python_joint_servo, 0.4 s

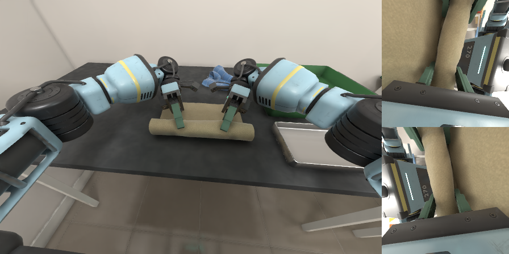R joints 128 13 -94 51 -30 115 -29, 519 -61 39, -82 34 -46, 49 1 -87, 43. L joints 127 14 -92 52 -31 114 -27, 517 63 38, -82 -35 -46, -49 0 87, 47. Torso joints 217. Base. Head 6 46. Camera 252 8 316, 69 7 -72, 10 -100 0
right.servo_j([2.232, 0.222, -1.632, 0.884, -0.520, 2.003, -0.498])
right.gripper.move(0.043)
left.servo_j([2.219, 0.245, -1.604, 0.915, -0.538, 1.985, -0.479])
left.gripper.move(0.047)
torso.move(0.217)
base.move(0.000, 0.000, 0.000)
head.move(0.099, 0.800)

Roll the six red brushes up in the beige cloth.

right.servo_j([2.202, 0.256, -1.621, 1.011, -0.455, 1.948, -0.400])
right.gripper.move(0.041)
left.servo_j([2.208, 0.333, -1.632, 1.072, -0.451, 1.944, -0.414])
left.gripper.move(0.045)
